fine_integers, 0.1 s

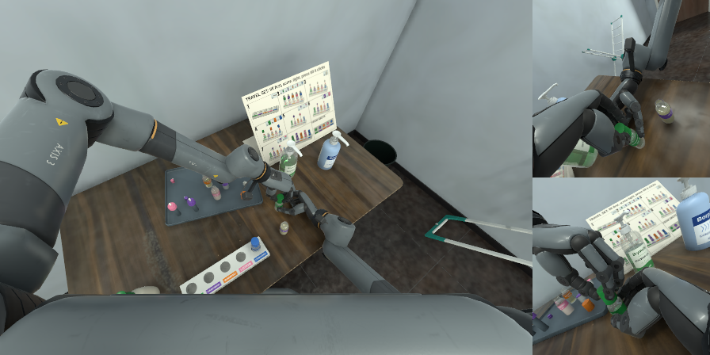R 453 -54 39, 8 91 -40, 100 -9 0, 22, tips 16 27 123, 25 65 124, 6 65 124, -14 43 56. L 450 -45 88, -2 0 -100, -6 100 0, 14, tips 17 -34 123, 25 -62 124, 6 -66 124, -13 -42 57. Base. Head 0 57. Camera 120 0 726, 55 0 -84, 0 -100 0
45325,-5405,3874,-15838,-14529,-10393,2160,1611,2702,12289,2520,6546,12420,560,6478,12421,-1357,4293,5625,44983,-4546,8833,990,-31203,-20,1353,1706,-3400,12252,2489,-6209,12404,560,-6597,12403,-1347,-4196,5700,0,0,0,-16,9941

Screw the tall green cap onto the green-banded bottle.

45314,-5412,3855,-15817,-14529,-10391,707,2060,5889,11037,2423,4769,11796,560,4934,11780,-1346,4297,5617,45254,-4522,8824,-6061,-30546,-22,0,2102,-6438,10788,2392,-4549,11739,560,-4997,11705,-1326,-4123,5720,-1,1,2,-23,9934
